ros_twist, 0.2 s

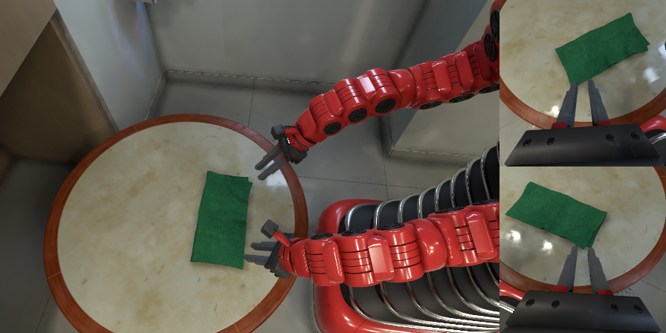R 461 -122 486, 57 21 -79, 35 -94 0, 20. L 461 93 485, 56 -24 -80, -38 -92 1, 20. Camera 448 337 1264, 5 -52 -86, -99 -11 1

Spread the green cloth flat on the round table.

right_twist: {linear: {x: 0.010, y: 0.008, z: -0.011}, angular: {x: 0.00, y: 0.00, z: 0.00}}
right_gripper: {position: 0.020}
left_twist: {linear: {x: 0.009, y: -0.002, z: -0.008}, angular: {x: 0.00, y: 0.00, z: 0.00}}
left_gripper: {position: 0.020}
